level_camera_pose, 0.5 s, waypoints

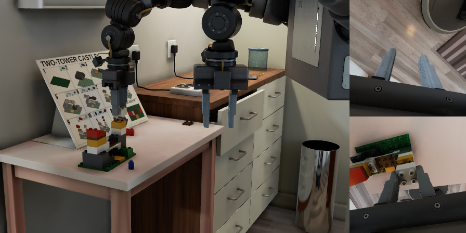R -158 303 1323, 0 100 0, 40 0 92, 30. L 97 244 963, 0 100 0, 100 0 2, 41. Base. Camera 441, 0 24 97, 100 -1 0
R461576581500600500540500592030 L524561491500600500600500502041 B500500500

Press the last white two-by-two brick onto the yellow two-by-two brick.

R460579581500600500540500592000
